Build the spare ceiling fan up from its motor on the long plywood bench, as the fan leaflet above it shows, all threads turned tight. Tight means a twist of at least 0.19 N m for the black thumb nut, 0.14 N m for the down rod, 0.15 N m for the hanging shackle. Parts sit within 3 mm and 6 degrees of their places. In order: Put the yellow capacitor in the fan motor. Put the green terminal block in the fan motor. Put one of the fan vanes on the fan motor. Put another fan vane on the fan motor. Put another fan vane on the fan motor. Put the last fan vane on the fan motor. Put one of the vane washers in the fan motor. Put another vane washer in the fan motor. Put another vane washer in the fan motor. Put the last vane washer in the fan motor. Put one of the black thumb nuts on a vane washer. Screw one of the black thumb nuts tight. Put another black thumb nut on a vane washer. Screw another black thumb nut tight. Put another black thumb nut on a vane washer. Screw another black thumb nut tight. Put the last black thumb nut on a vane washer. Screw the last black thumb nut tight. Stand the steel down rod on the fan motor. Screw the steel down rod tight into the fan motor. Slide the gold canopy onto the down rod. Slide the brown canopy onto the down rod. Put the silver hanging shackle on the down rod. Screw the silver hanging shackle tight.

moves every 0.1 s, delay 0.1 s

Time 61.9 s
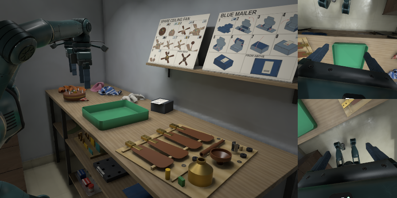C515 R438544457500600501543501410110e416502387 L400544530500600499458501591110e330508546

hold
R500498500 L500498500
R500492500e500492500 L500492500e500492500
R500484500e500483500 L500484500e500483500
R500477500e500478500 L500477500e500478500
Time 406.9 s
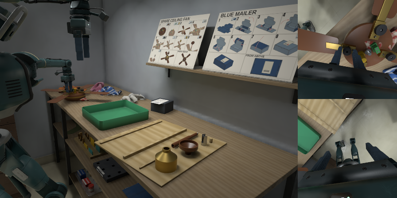C515 R442517446500600501510501401110e397474387 L342599658500600500507500600033e312536590

L500500500500439500500
L500500499500439500500
L500500500499439499500e499503500
L500500500499439499500
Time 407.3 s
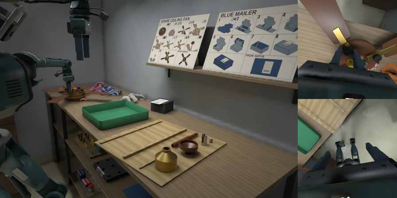C515 R442517446500600501510501401110e397474387 L342599658500600500426500568033e312536590

L500500500499439500500
L500500500500439500500
L500500500500439500500
L500500500499439500500
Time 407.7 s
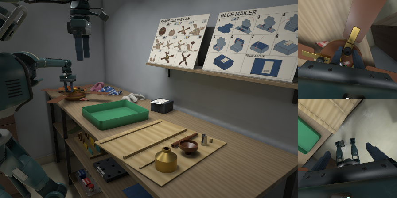C515 R442517446500600501510501401110e397474387 L342599658500600500401500485033e312535590

L501500500499439500500
L500500500500439500500
L500500500500439500500
L500500500500439500500
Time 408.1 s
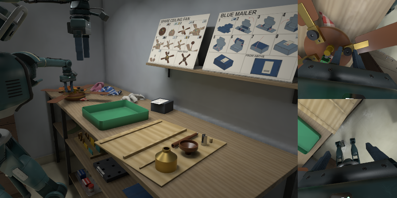C515 R442517446500600501510501401110e397474387 L342599658500600500441500419033e312535590

L500500500500439500500e500501501
L500500500500439500500
L499500500500443500468
L500500500500464500500
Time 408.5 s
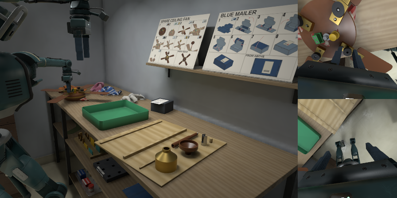C515 R442517446500600501510501401110e397473387 L342599658500600500534500406031e312534590

hold
L500500500500498499500
L500500500500504499500
L500500500500525500500
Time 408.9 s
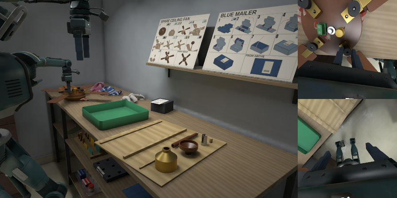C515 R442517446500600501510501401110e397473387 L342599658500600500545500411025e312534590

L500500500500547500500
L500500500501558500500
L500500500501561500500
L500500500501561500500
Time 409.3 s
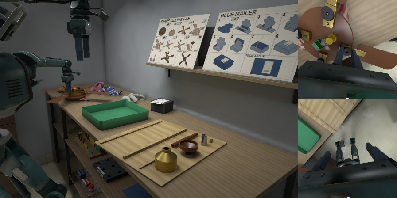C515 R442517446500600501510501401110e397473387 L342599658500600500468500405025e312534590

L500500500501561500500
L500500501501561500500
L500500501501561500500e499505500
L500500501501561500500
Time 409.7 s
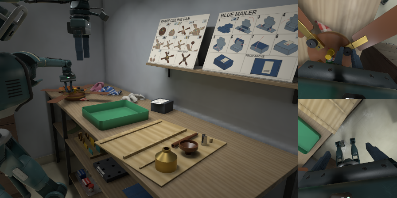C515 R442517446500600501510501401110e397473387 L342599658500600500411500455025e312534590

L500500501501561500500
L500500501501561500500
L500500501501561500500
L500500501501561500500
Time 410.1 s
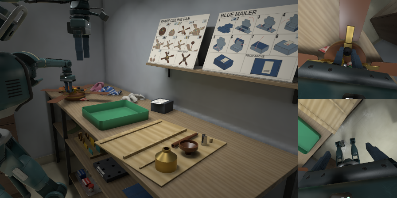C515 R442517446500600501510501401110e397473387 L342599658500600500414500551025e312536590

L500500501501561500500
L500500501501561500500
L500500501501561500500
L501500500501561500500e499503501
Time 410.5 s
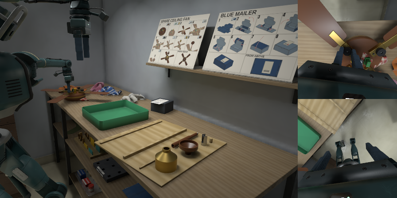C515 R442517446500600501510501401110e397473387 L342599658500600500486500599025e312536590

L501500500501561500500
L501500500501562500500
L500500500501562500500
L500500500501561500500
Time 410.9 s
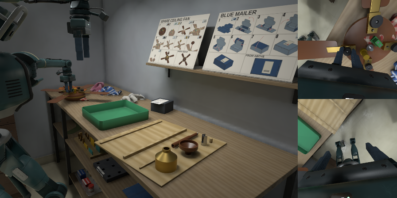C515 R442517446500600501510501401110e397474387 L342600658500600500560500580025e312537590

L500500500501561500500
L500500500500561499500
L500500500500557499500e499503500
L500500500500536500500
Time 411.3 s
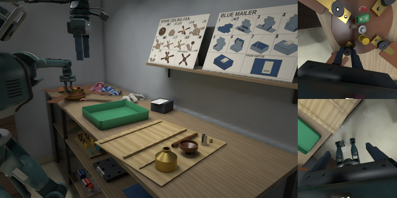C515 R442517446500600501510501401110e397474387 L342600658500600500600500494024e312537590

L500500500501514500500
hold
L500500500500500500500
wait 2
L500500500500500500510
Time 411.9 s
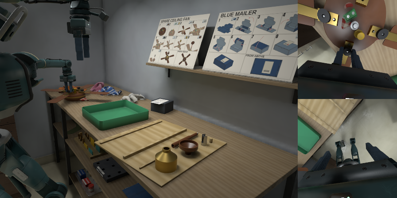C515 R442517446500600501510501401110e397474387 L342600658500600500598500482024e311537590

L500500500500500500508
hold
hold
L500500500500496500500
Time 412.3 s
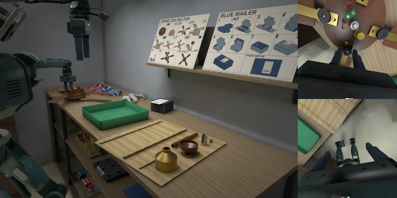C515 R442517446500600501510501401110e397474387 L342600658500600500598500482032e311537590

L500500500500475500500
L500500500499452499500
L500500500499441499500
L500500500500439500500
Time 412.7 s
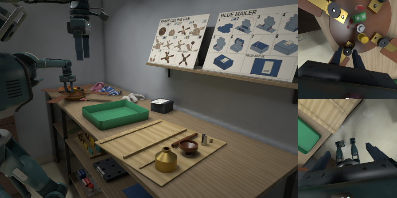C515 R442517446500600501510501401110e397474387 L342600658500600500596500528032e312537590

L501500500500439500500e499501500
L500499500499439500500
L500500500499439500500
L500500500500439500500
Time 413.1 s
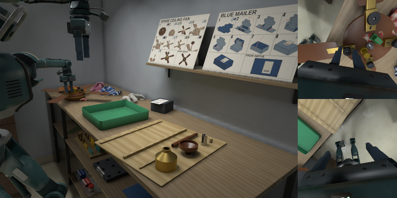C515 R442517446500600501510501401110e397474387 L342599658500600500549500587032e311537590

L500500500500439500500
L500500500499439500500
L501500500499440500500e501502501
L500500500500439500500
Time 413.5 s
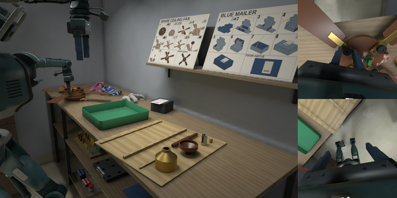C515 R442517446500600501510501401110e397474387 L342599658500600500452500588032e312536590

L499500500500439500500
L499500500500439500500
L501500500500439499500
L500500500500439499500
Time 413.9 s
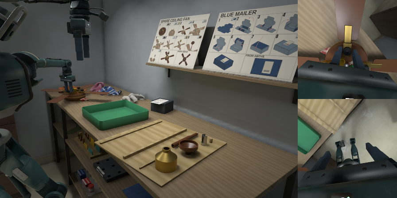C515 R442517446500600501510501401110e397473387 L342599658500600500404500529032e312536590

L500500500499439500500
L500500500499439500500
L501500500500439500500
L500500500500439500500e498501498
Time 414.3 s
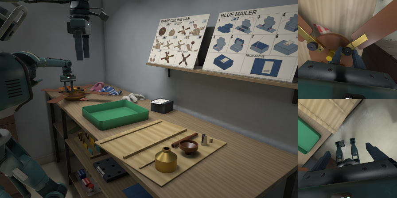C515 R442517446500600501510501401110e397473387 L342599658500600500424500435032e312534590

L500500500500439500500
L499500500500439500500
L500500500500439499500
L500500500500443499468
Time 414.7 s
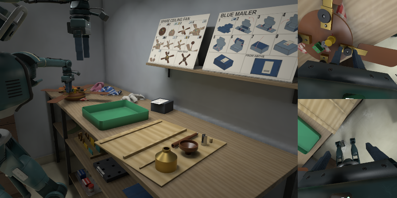C515 R442517446500600501510501401110e397474387 L342599658500600500504500400032e312534590

L500500500500464500500
L501500500500487500500
L500500500500498500500
L500500500500504500500
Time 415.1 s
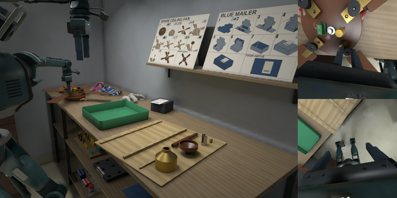C515 R442517446500600501510501401110e397474387 L342599658500600500545500411024e312534590

L500500500500525500500
L500500500500548500500
L500500500500559500500
L500500500500560500500
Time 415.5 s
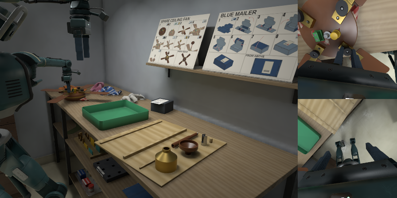C515 R442517446500600501510501401110e397474387 L342599658500600500501500400023e312534590

L500500500500561500500e499504499
L500500500501561500500
L500500500501561500500
L500500501501561500500
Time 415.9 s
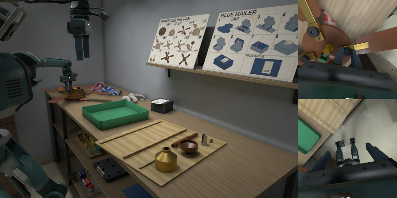C515 R442517446500600501510501401110e397474387 L342600658500600500430500428023e312535590

L500500501501561500500
L500500501501561500500
L500500501501561500500
L500500501501561500500
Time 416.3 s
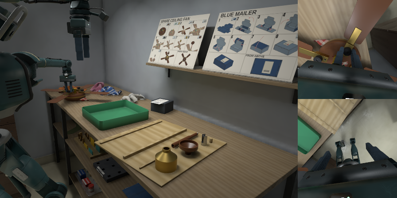C515 R442517446500600501510501401110e397474387 L342600658500600500402500520023e312535590

L500500501501561499500e498505500
L500500501501561500500
L500500501501561500500
L501500500500561500500
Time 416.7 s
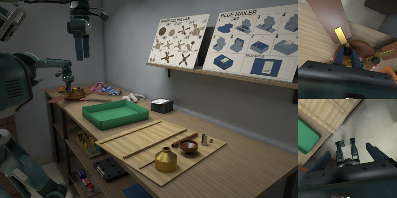C515 R442517446500600501510501401110e397474387 L342600658500600500454500589023e312536590

L501500500500561500500
L500500500501562500500
L500500500501562500500
L500500500501561500500
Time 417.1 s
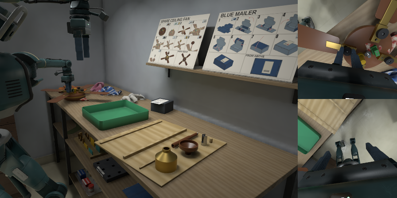C515 R442517446500600501510501401110e397474387 L342600658500600500541500591023e312536590

L500500500501561500500
L500500500501561500500
L500500500501561500500
Re500499500 L500500500501557500500e499504499
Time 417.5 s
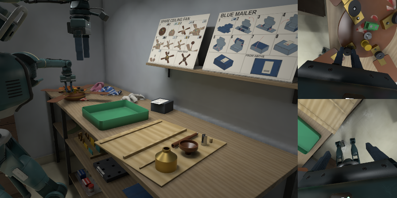C515 R442517446500600501510501401110e397474387 L342600658500600500597500525023e312536590

L500500500500536500500
L500500500500514499500
hold
hold
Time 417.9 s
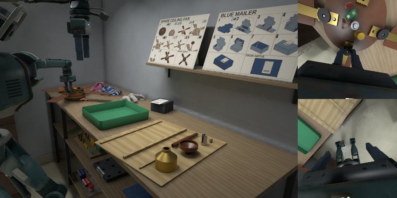C515 R442517446500600501510501401110e397473387 L342600658500600500598500482023e312537590

L500500500500500500510
L500500500500500500509
hold
hold
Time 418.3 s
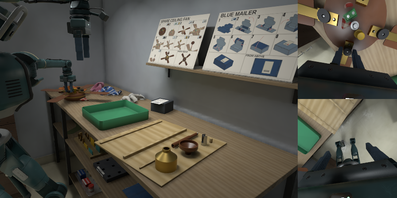C515 R442517446500600501510501401110e397473387 L342600658499600500598501481032e312537590

L500500500500495499500
L500500500500475499500
L500500500500453500500
L501500500500441500500
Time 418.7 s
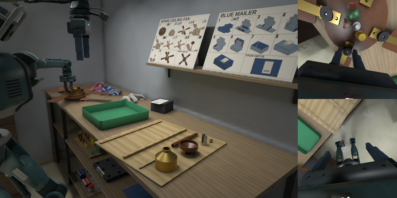C515 R442517446500600501510501401110e397473387 L342600658500600500600500496032e311537590

L501500500500439500500
L500500500499439500500
L500500500499439500500
L500500500499439500500e500501500
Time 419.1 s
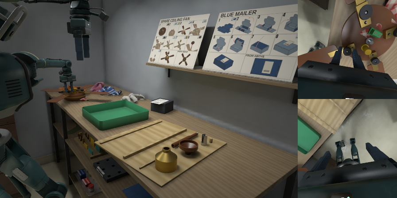C515 R442517446500600501510501401110e397473387 L342600658500600500567500574032e312536590

L500500500500439500500
L500500500500439500500
L500500500500439500500
L500500500499439500500
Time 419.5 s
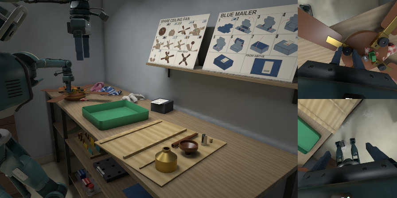C515 R442517446500600501510501401110e397474387 L342600658500600500473500596032e312536590

L500500500499439499500
L500500500500439500500e499502500
L499500500500439500500
L500500500500440500500
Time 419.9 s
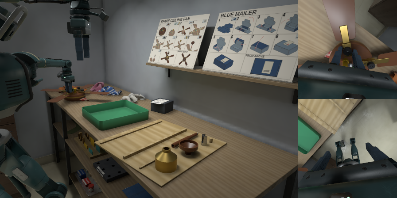C515 R442517446500600501510501401110e397474387 L342600658500600500413500549032e312536590

L500500500499439500500
L501500500499439499500
L500500500500439500500
L499500500500439500500
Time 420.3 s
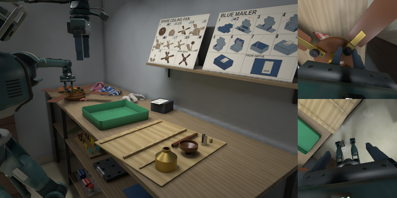C515 R442517446500600501510501401110e397474387 L342600658500600500407500463032e312535590

L500500500500439500500
L500500500500439500500
L500500500500439500500
L500500500500439499500e498501499
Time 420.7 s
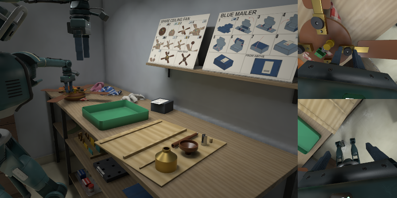C515 R442517446500600501510501401110e397474387 L342600658500600500481500402032e312534590

L500500500500443499468
L500500500499464500500
hold
L501500500500498500500
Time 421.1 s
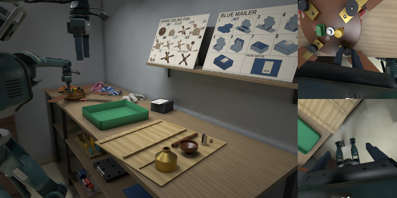C515 R442517446500600501510501401110e397473387 L342600658500600500545500411024e312534590

L501500500501504500500
L500500500501524500500
L500500500500545500500
L500500500500555500500
